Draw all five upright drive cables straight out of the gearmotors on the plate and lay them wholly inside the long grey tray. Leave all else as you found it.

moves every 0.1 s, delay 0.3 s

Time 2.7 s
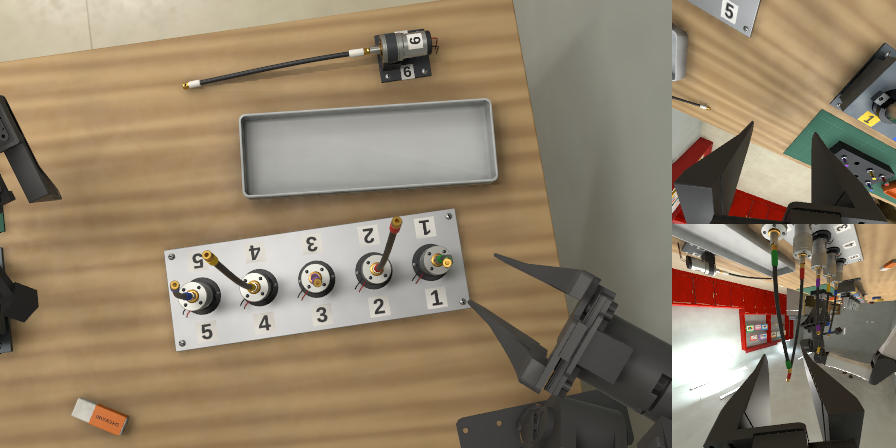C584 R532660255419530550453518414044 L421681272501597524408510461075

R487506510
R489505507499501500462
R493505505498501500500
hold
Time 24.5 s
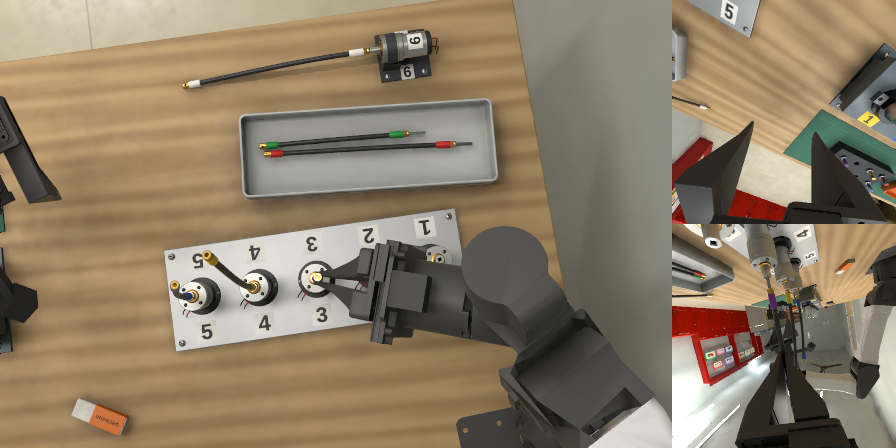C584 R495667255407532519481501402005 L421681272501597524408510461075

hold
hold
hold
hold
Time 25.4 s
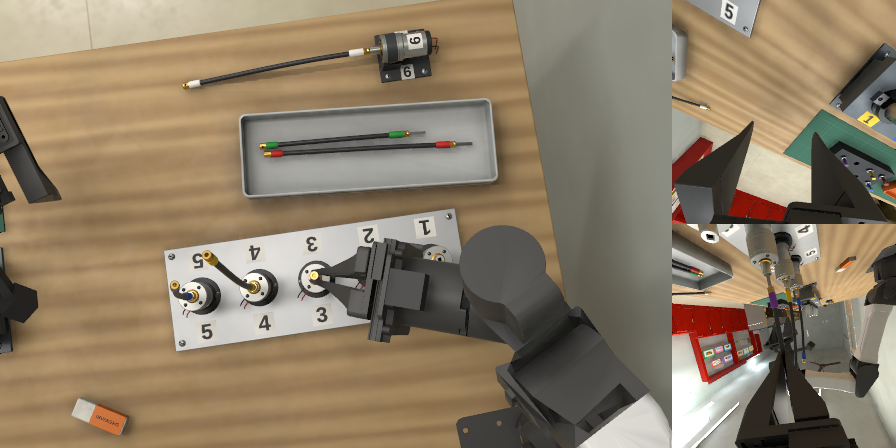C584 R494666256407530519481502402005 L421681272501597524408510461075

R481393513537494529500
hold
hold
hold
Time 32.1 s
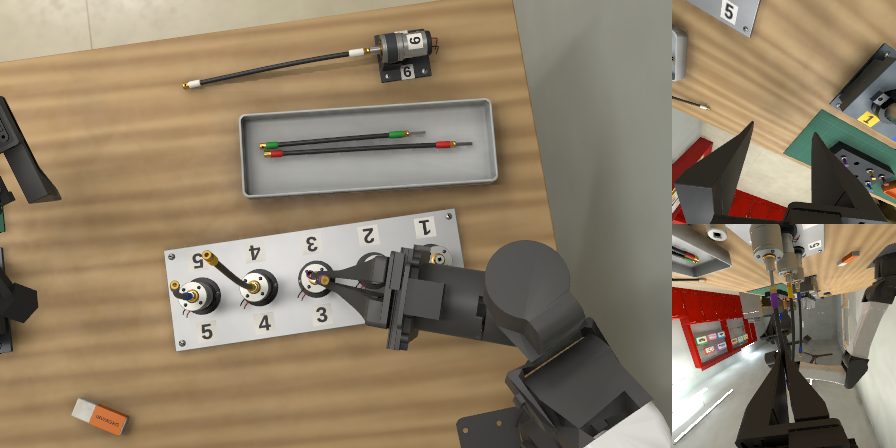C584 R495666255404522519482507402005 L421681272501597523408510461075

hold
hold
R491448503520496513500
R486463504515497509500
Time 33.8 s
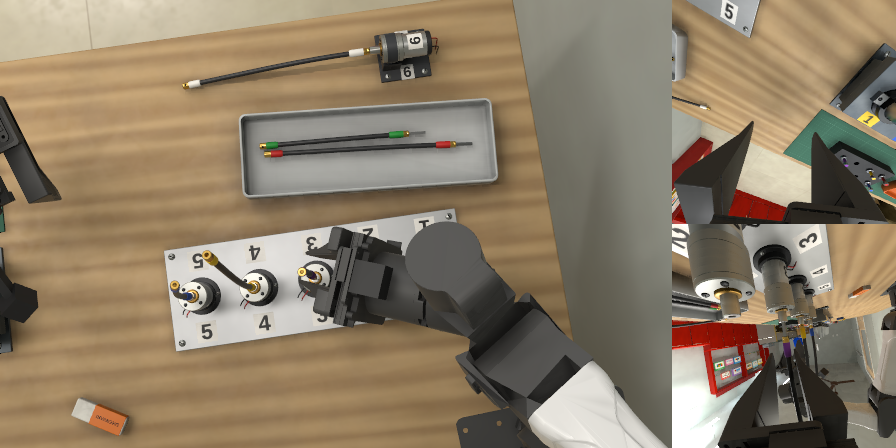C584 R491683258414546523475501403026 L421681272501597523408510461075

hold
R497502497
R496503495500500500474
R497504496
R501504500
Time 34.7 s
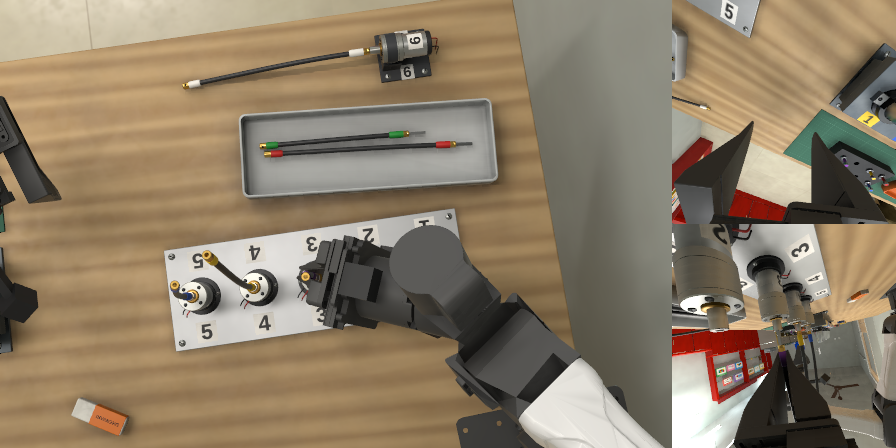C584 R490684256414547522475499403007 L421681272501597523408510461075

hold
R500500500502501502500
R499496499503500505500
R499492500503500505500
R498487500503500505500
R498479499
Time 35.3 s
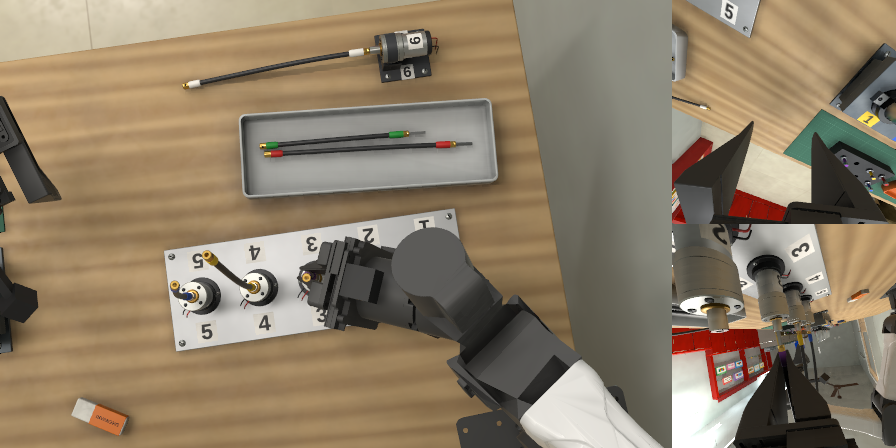C584 R490684256413544523475500403007 L421681272501597523408510461075

R498473500
R497469500
R498469501
R499475500
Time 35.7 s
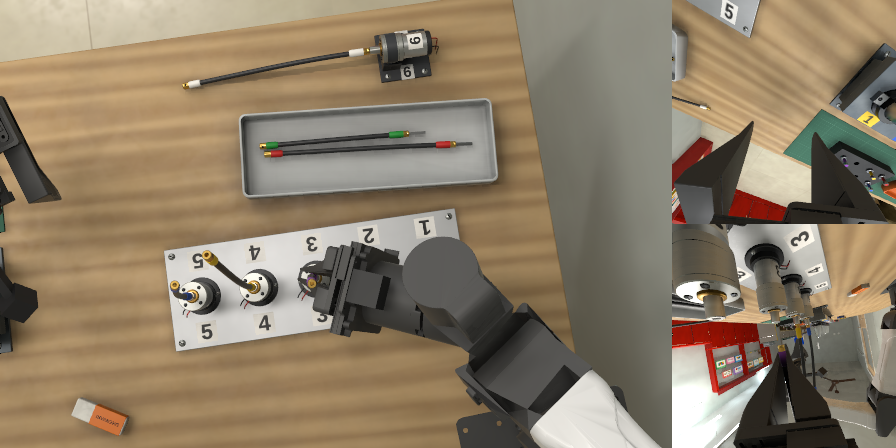C584 R491679256412542524474501403007 L421681272501597523408510461075

R498483499
hold
R499492500
hold
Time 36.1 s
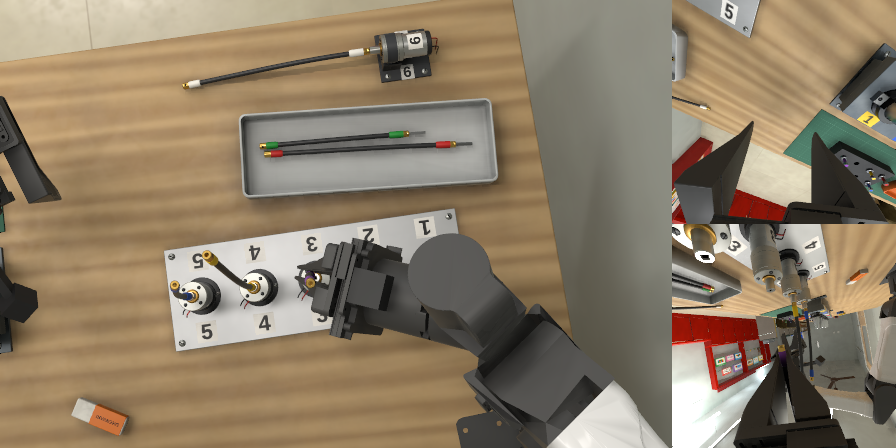C584 R490672256412541524475502403007 L421681272501597523408510461075

hold
R500497504501500497500
R503502510501500491500
R507510519502501482500
R512517526503502475500
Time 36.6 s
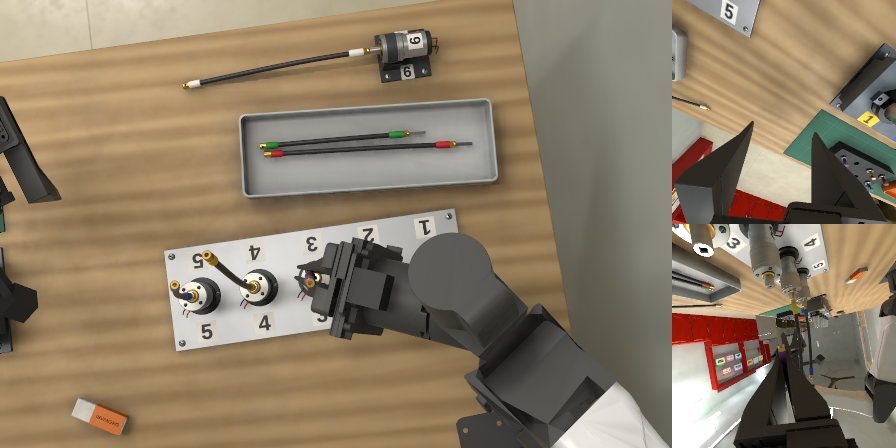C584 R491672256413543524474502403007 L420681272501597523408510461075

R516520531503502470500
R518519532503502469500
R518517532502501470500
R519516532502501469500
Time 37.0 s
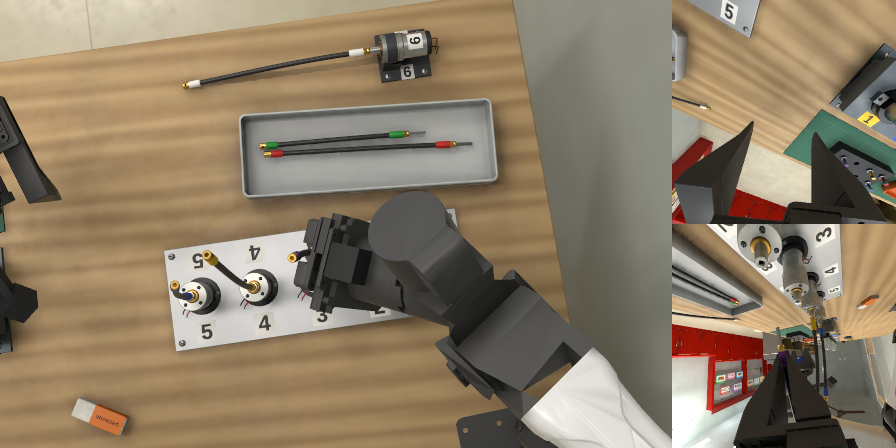C584 R495678265430567526476512404007 L421681272501597523408510461075

R520516532502500469500
R522516532502500469500
R522515532501499469500
R522514534501499469500
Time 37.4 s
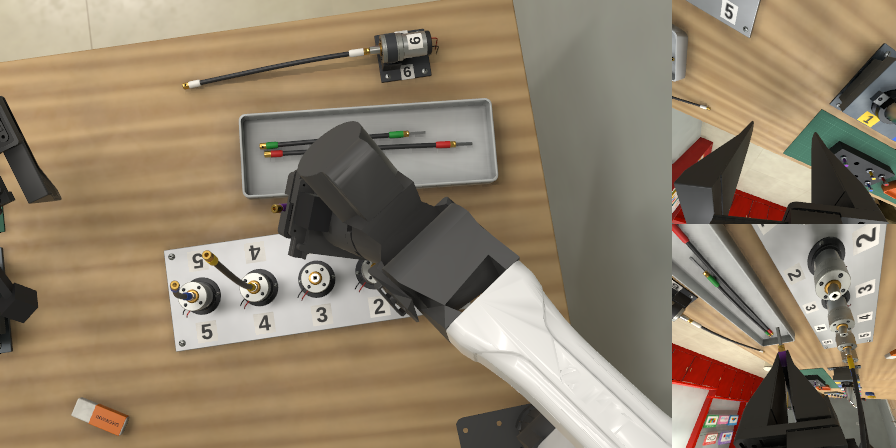C584 R503685277464589529482524404007 L421681272501597523408510461075

R522514534501499469500
R522514534501500469500
R522513533500499470500
R520511531500499472500
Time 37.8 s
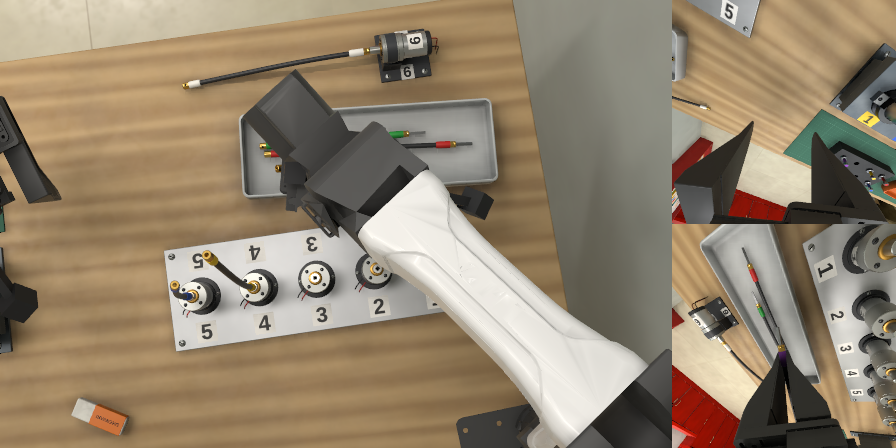C584 R510690287498596529493529405007 L421681272501597523408510461075

R516508523500499478500
R510506515500499485500
R506503508
R503502505500500497500
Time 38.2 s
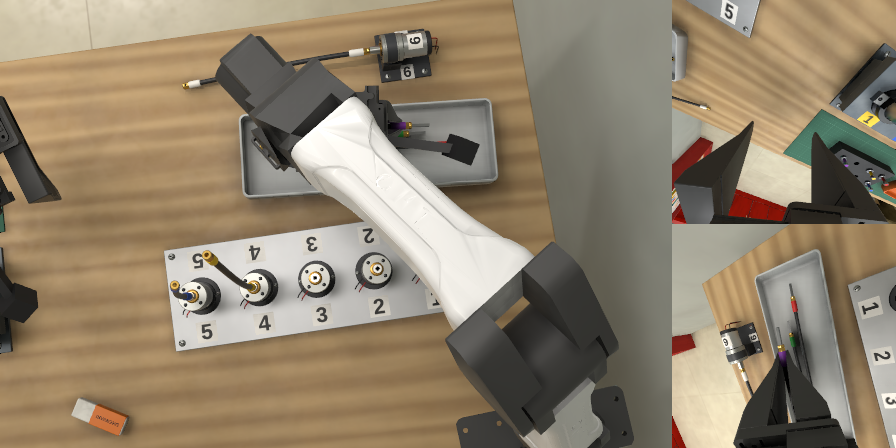C584 R518695300537588530507529405007 L420681272501597523408510461075

hold
R501501503
hold
R501502503
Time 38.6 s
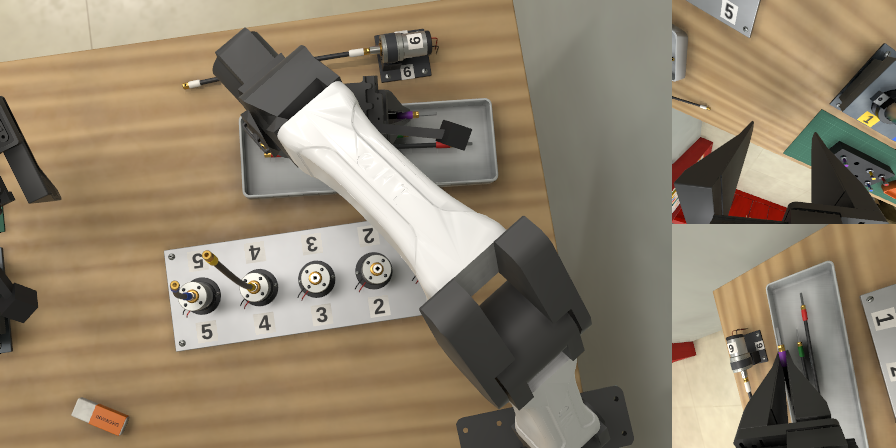C584 R520696301541586529509528405007 L421681272501597523408510461075

R502513502
R503523502500500498500
R504528500
R504526499
R504520499499501498500
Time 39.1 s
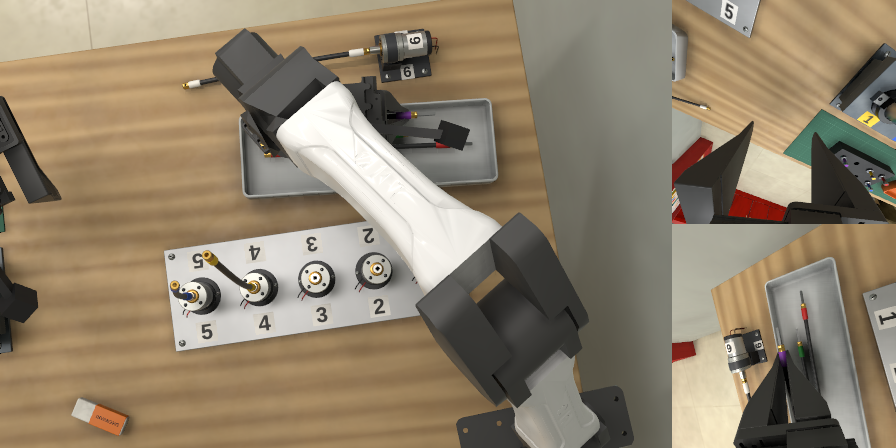C584 R519699301541586530509529405007 L421681272501597523408510461075

R504515499499501498510
R503510499499500498507
R503507499
hold
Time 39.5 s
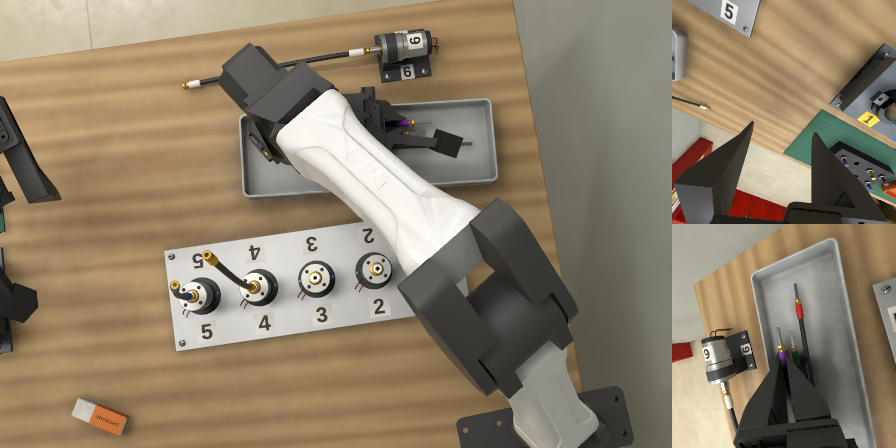C584 R519706301542586529509528404009 L421681272501597523408510461075

hold
hold
hold
R503496499
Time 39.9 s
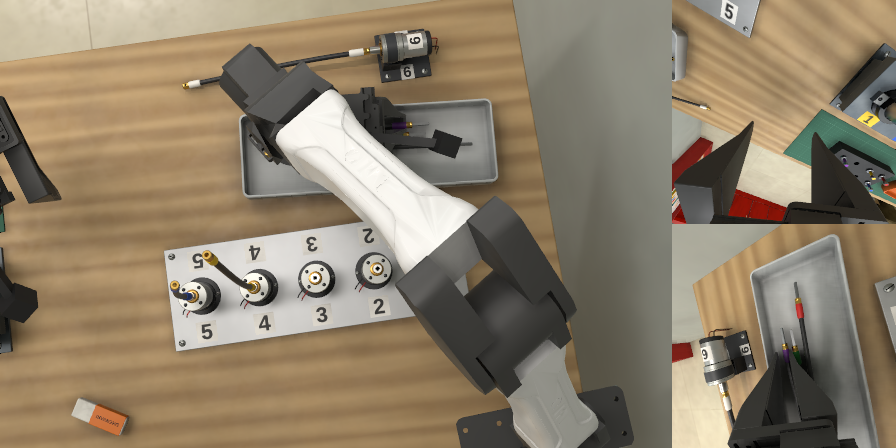C584 R519706301542586530509529405014 L421681272501597523408510461075

R501485497499500500500
R494472491499501508500
R486462485499501518530
R479461478499501526500
R475469472498501530500
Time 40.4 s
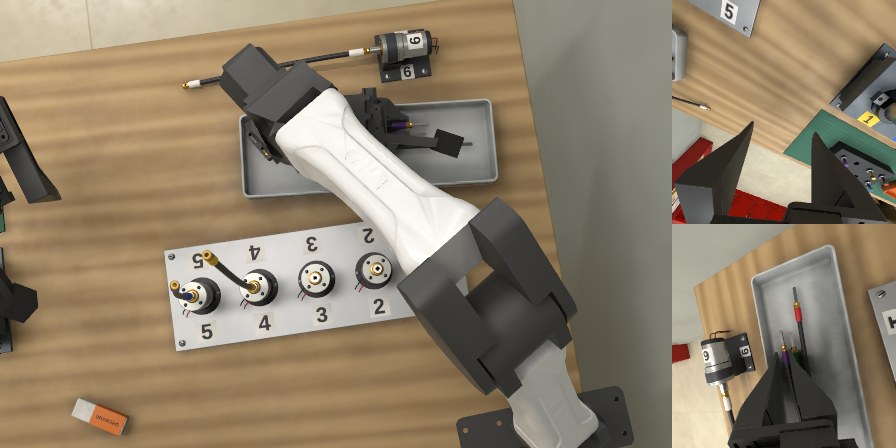C584 R519703299541587527508526404014 L421681272501597523408510461075

R476480466496500530500
R477485465495500530500
R477486466495500530500
R476484468496500530500
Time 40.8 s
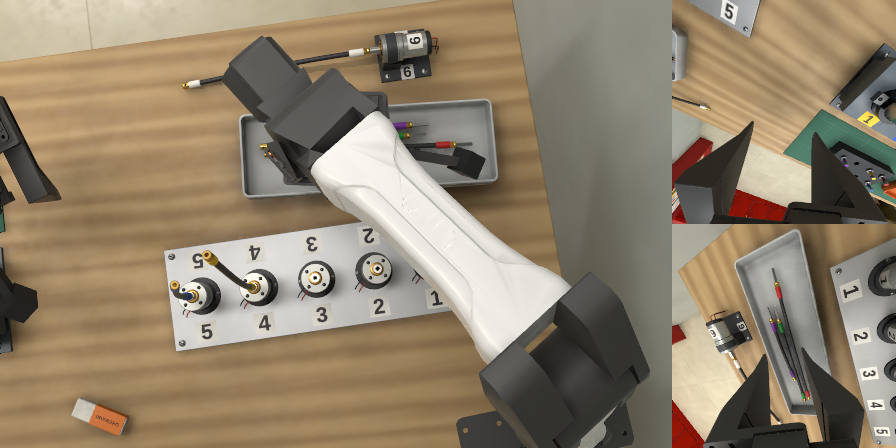C584 R510691290505597525497525403044 L421681272501597523408510461075

R475483468496499531500
R476483468495499530500
R477482468495499530500
R479481469494499530500
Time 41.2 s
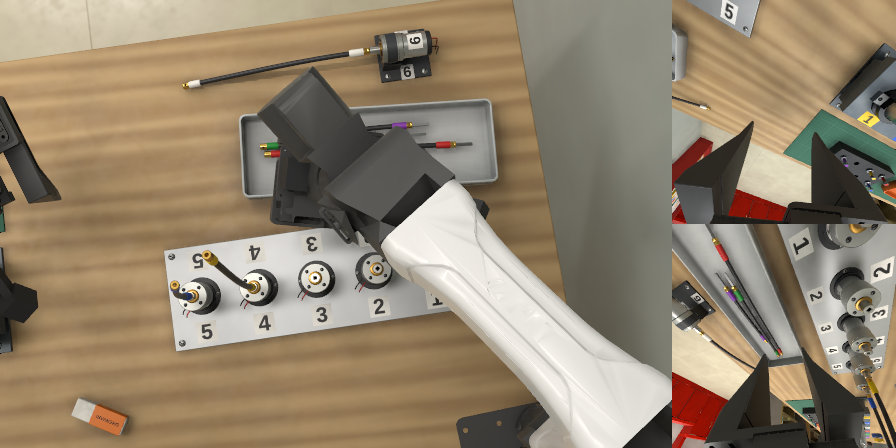C584 R501685278466592519489516402044 L421681272501597523408510461075

R480479468494498531500
R481478470494498530500
R482478470493498528500
R485478473493497526500
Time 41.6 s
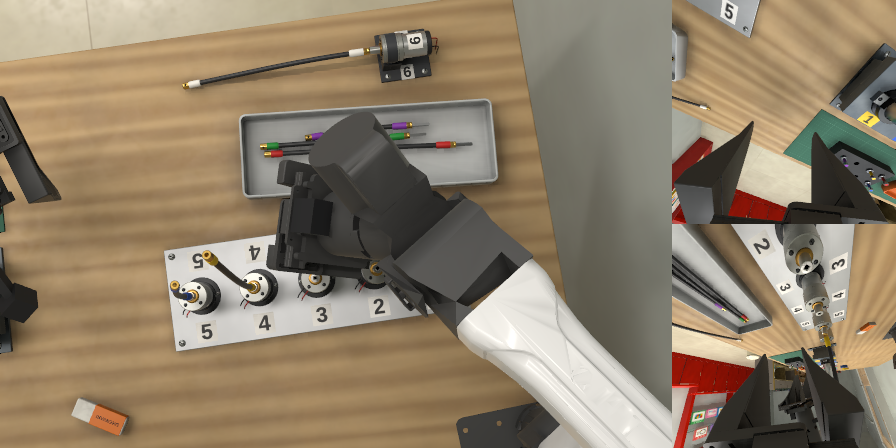C584 R492678265431571512487503401044 L420681272501597523408510461075

R489483479495497520500
R494489486497498513500
R498495492498499507500
R500498496499499503500
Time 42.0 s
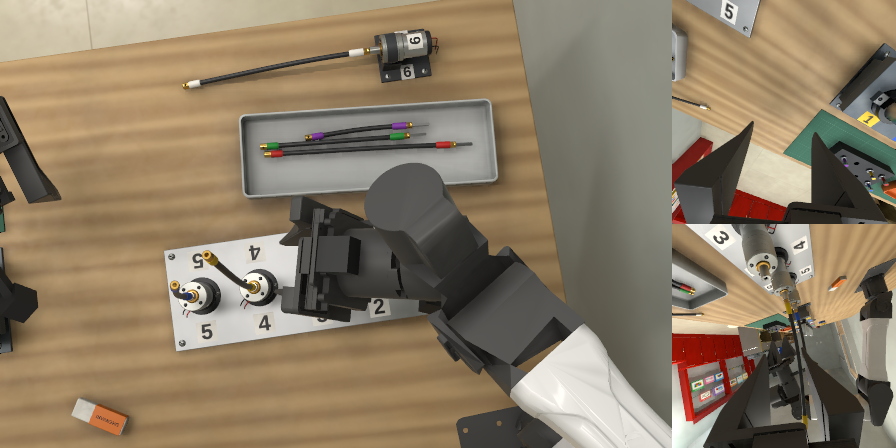C584 R485670255410544504491492401044 L421681272501597523408510461075

hold
hold
R492502498
R484504498500500501500
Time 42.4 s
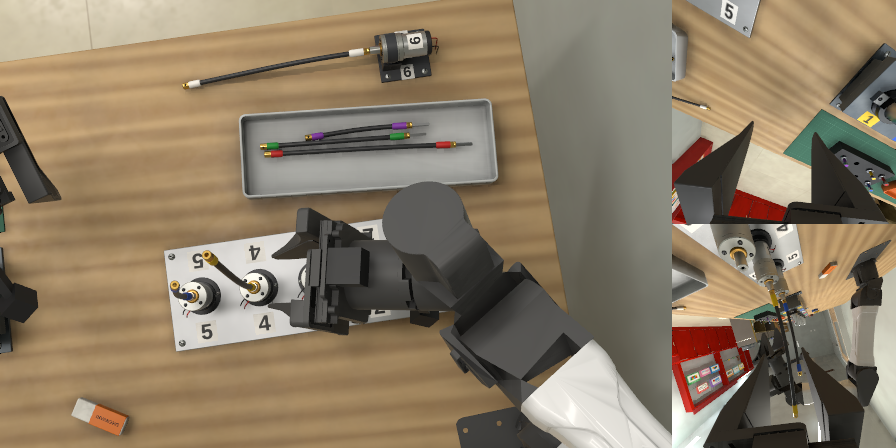C584 R484668254408539503493490401044 L421681272501597523408510461075

R479508499499501501500
R479510499
R484510500
R489508500499500500462
R493504501
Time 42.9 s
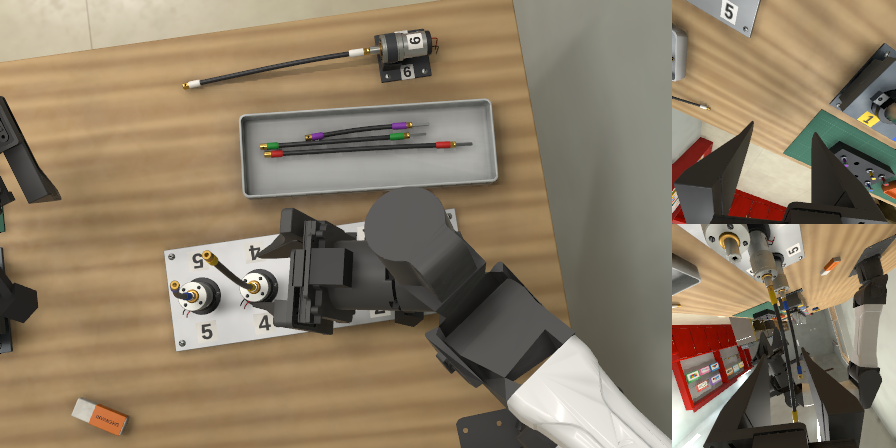C584 R479669254407537503493491401044 L421681272501597523408510461075

hold
hold
R498502500500501500497
hold
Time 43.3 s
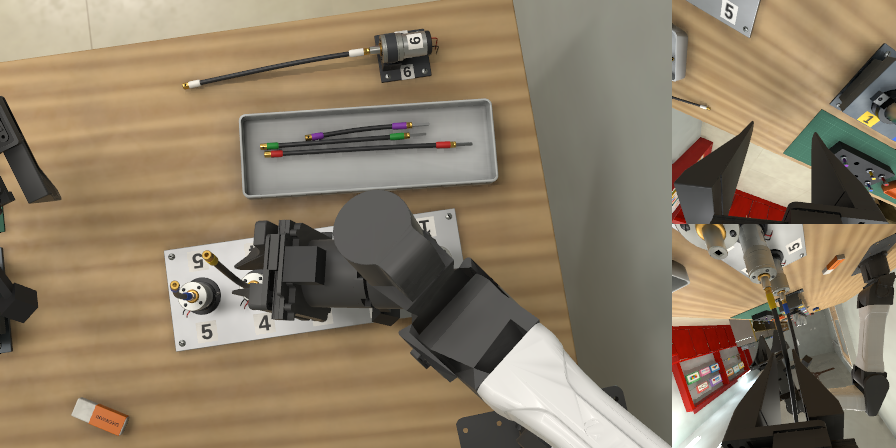C584 R475671254407537503493490401010 L420681272501597523408510461075

hold
R499503501500500499505
R499502501
R498496502501500501500
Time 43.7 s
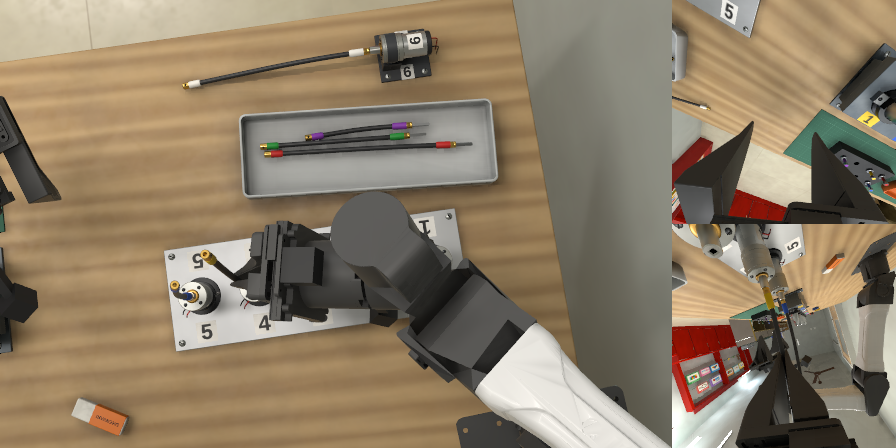C584 R474671254407537503492489401004 L421681272501597523408510461075

R497490502502500502500
R495481501503500503500
R493470503505500506500
R491460503507499509500
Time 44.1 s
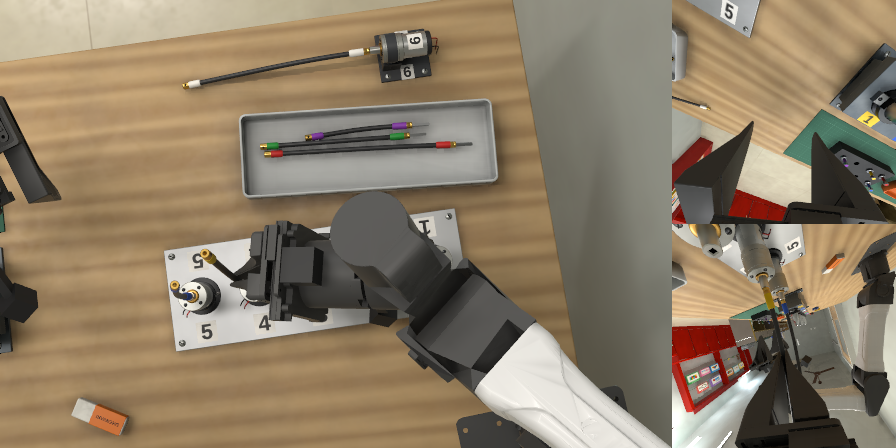C584 R474671254407537503493489401005 L421681272501597523408510461075

R489451504509499511500
R489447504510499512500
R489449504510499513500
R492463502
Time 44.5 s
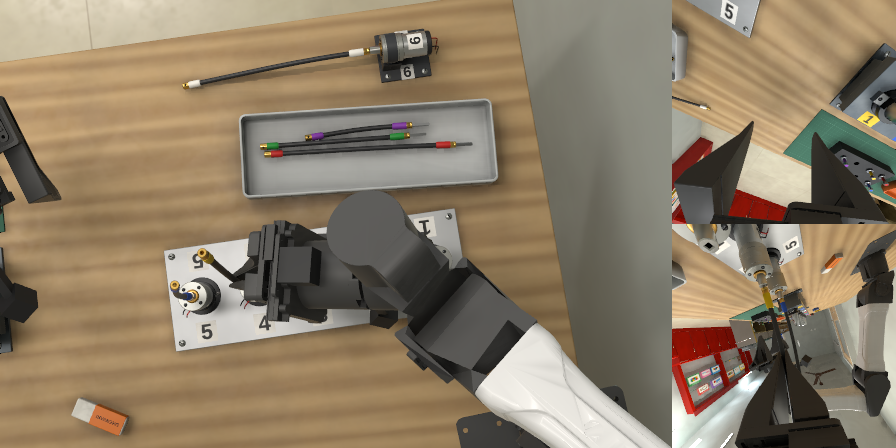C584 R474669253407538503492489401005 L421681272501597523408510461075

R495481500
hold
hold
hold
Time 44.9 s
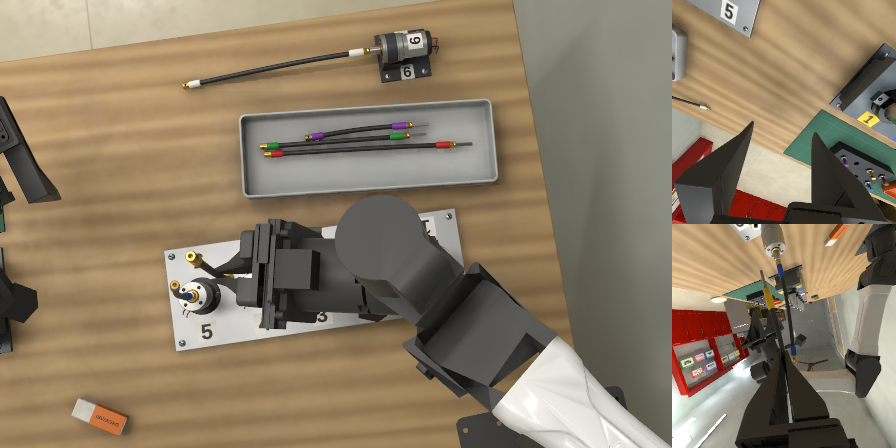C584 R472657254404528505493496400005 L421681272501597524408510461075

hold
hold
hold
hold
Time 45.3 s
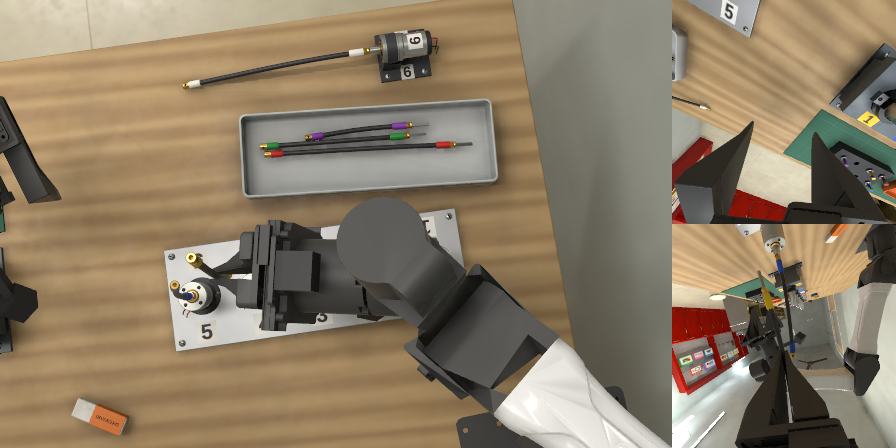C584 R472657254404528505493496400005 L421681272501597524408510461075

hold
R500496505503500498500
R503500511504501492500
R508509520506503483500
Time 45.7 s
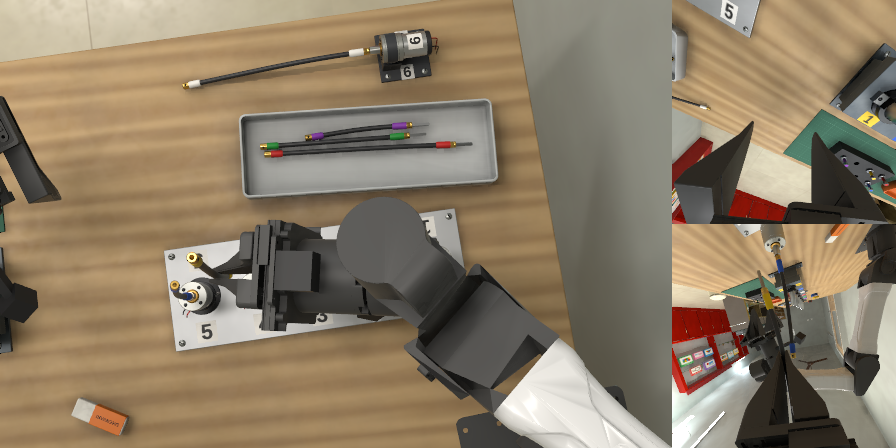C584 R472657254404528505493496400005 L421681272501597524408510461075

R513518529507504476500
R519526533507504471500
R523529532507504470500
R526529528506503469500
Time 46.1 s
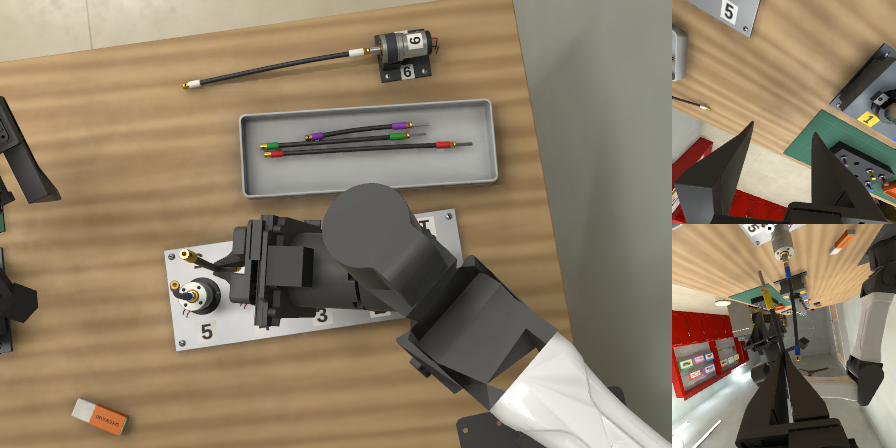C584 R474660259410543509492503400005 L421681272501597524408510461075

R528527527505502469500
R529525527504502469500
R530524527503501469500
R530524527502500468500
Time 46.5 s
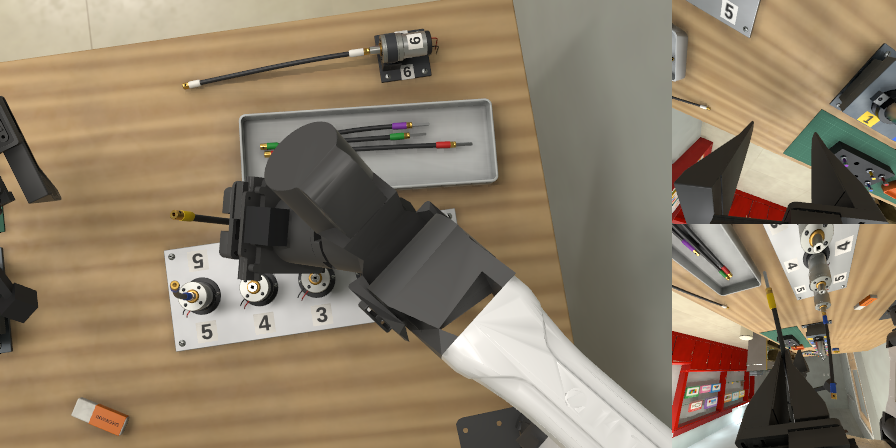C584 R484672270436575516492514401005 L420681272501597524408510461075

R530524527502500468500
R530525525501501469500
R531526524500501469500
R530526523499501470500
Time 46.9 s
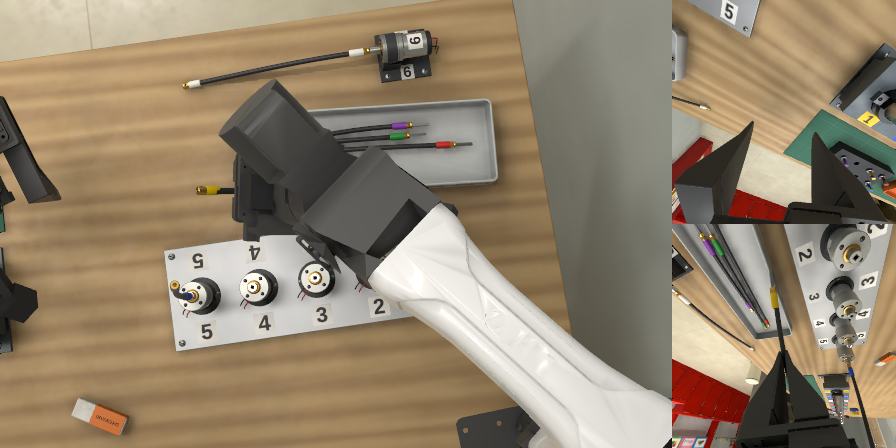C584 R496682280474595519499520402005 L421681272501597524408510461075

R529524521498500472500
R522518516499500478500
R515512512499500485500
R507506508500500492500
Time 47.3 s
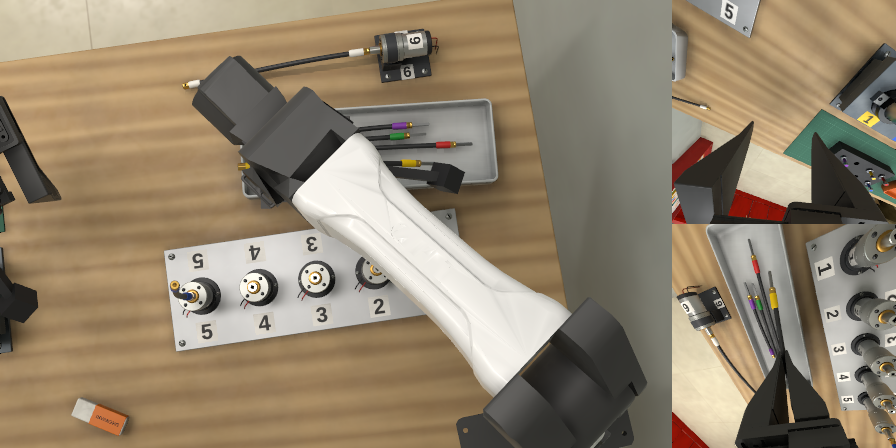C584 R507692288514597519505518402005 L421681272501597524408510461075

R503503505
R502502503
hold
hold
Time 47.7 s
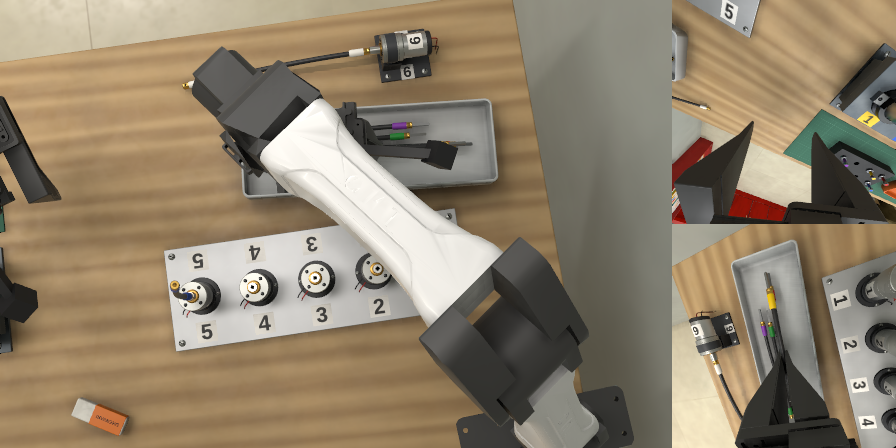C584 R512696291531594517508515402005 L421681272501597523408510461075

R503513503
R504525503500501498500
R505531501499501498500
R504528500
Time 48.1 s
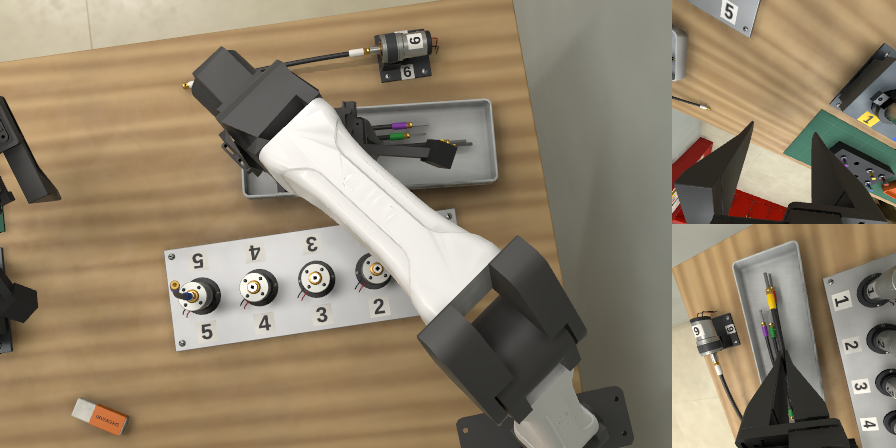C584 R512696291531594517508515402005 L421681272501597524408510461075

R504520500
R504514500499500498510
R504509500499501498509
R504507500
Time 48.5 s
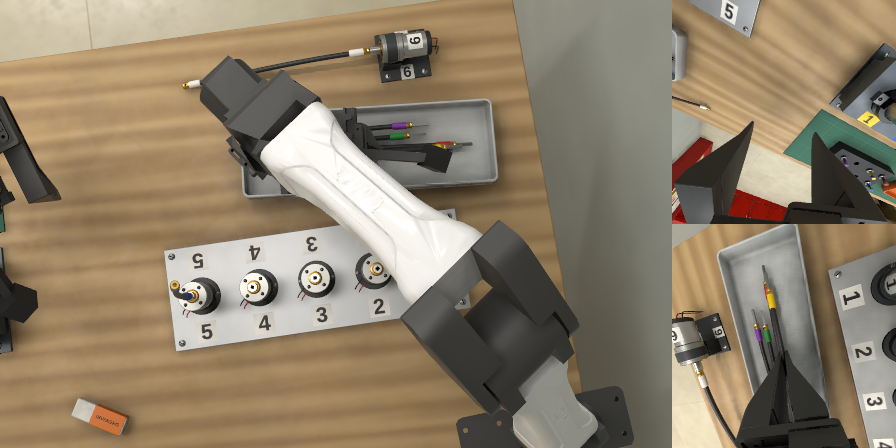C584 R512706292531593517508515402005 L421681272501597524408510461075

hold
hold
hold
hold
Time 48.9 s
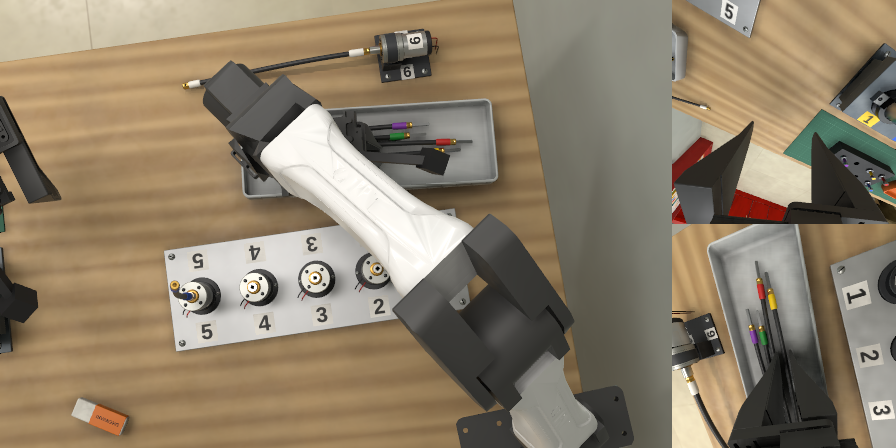C584 R512707292532593517508515401014 L421681272501597524408510461075

hold
R504495500
R503483499500499498500
R499465494501495499500
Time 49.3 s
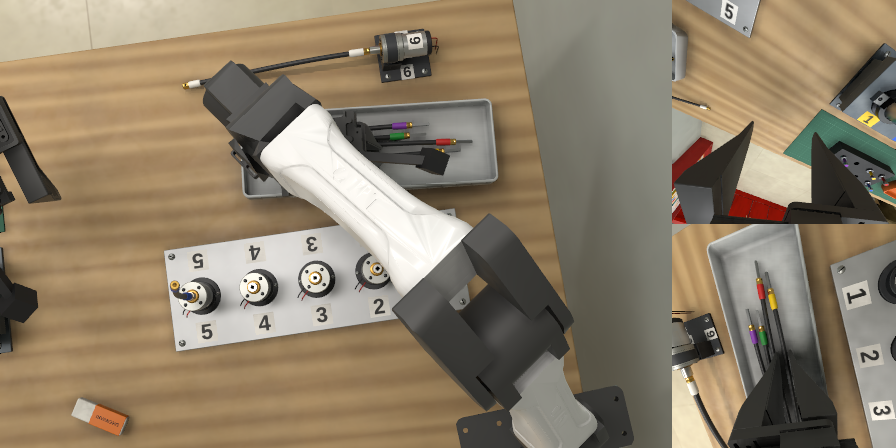C584 R512707292532593517508515401014 L421681272501597524408510461075

R494449489504490500530
R488440480507483501500
R484442472508478501500
R485450465508475499500
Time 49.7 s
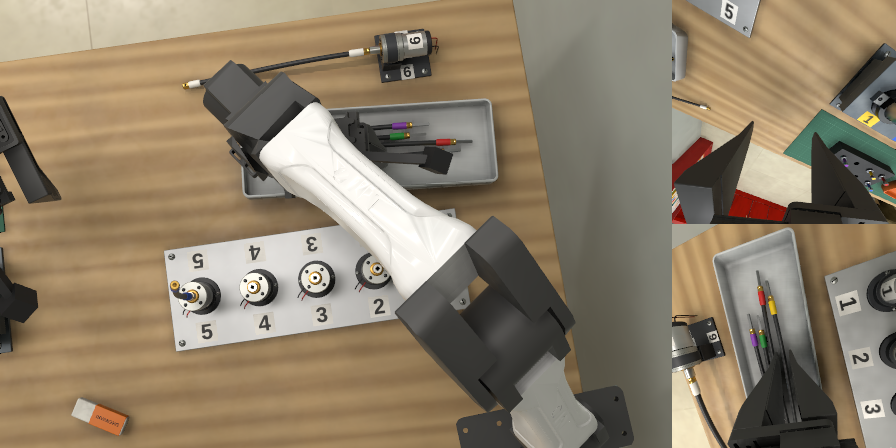C584 R513701289534593516512513402014 L421681272501597524408510461075

R487457461507473497500
R484465459508473494500
R480470459510473493500
R475477460511474492500
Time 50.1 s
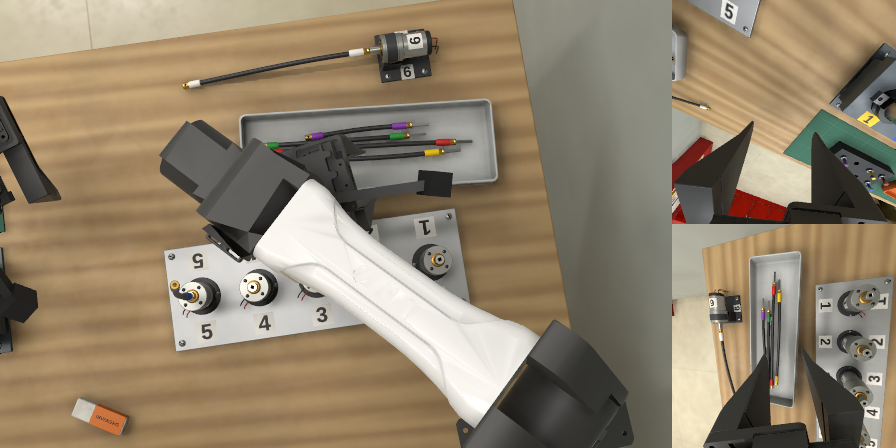C584 R507682280526591532536522409044 L420681272501597524408510461075

R472481461512474491500
R468486462513474491500
R464491462513475490500
R460495466514476488500
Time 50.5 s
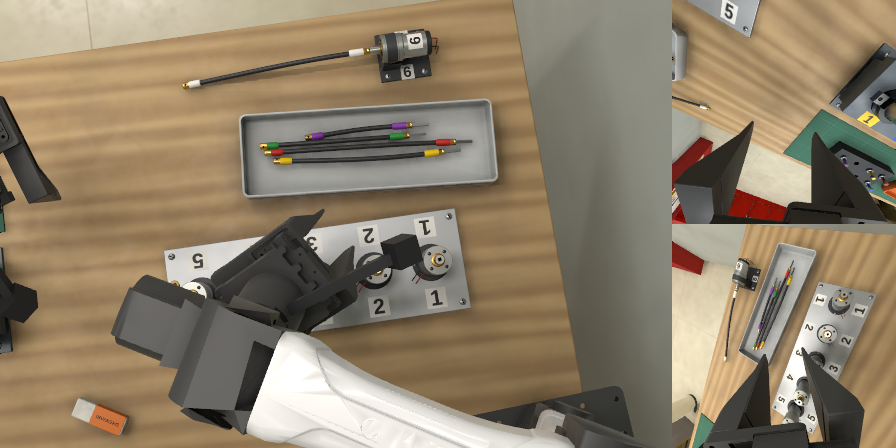C584 R496670262516583553571528435044 L421681272501597524408510461075

R455497472515477487500
R451494479516478489500
R451493485516481490500
R460493492513486492500
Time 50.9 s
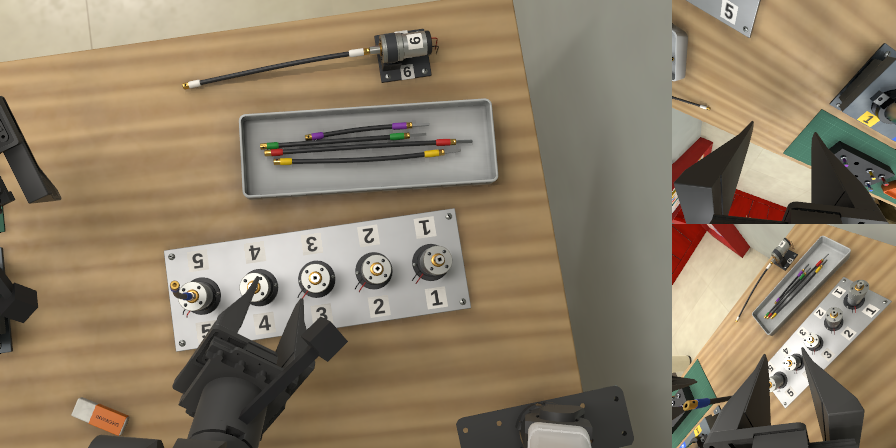C584 R481666248505571571591526467044 L421681272501597524408510461075

R472495497509491494500
R484497499505495497500
hold
hold
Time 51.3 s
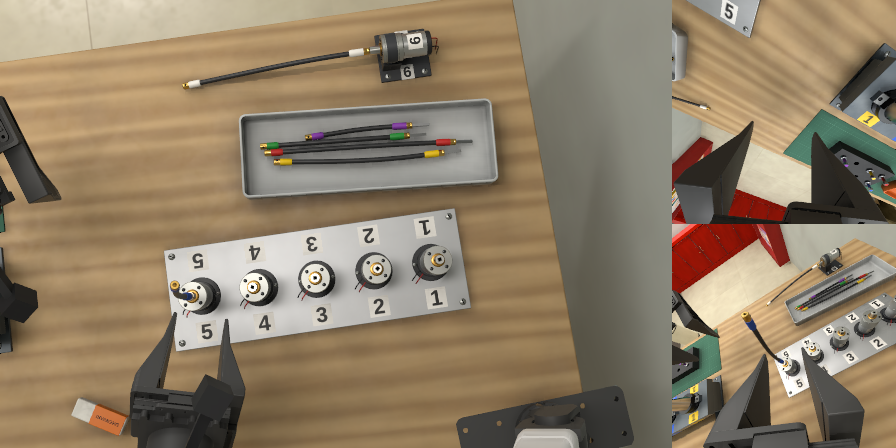C584 R465664244496557582598518492044 L421681272501597524408510461075

hold
hold
hold
hold
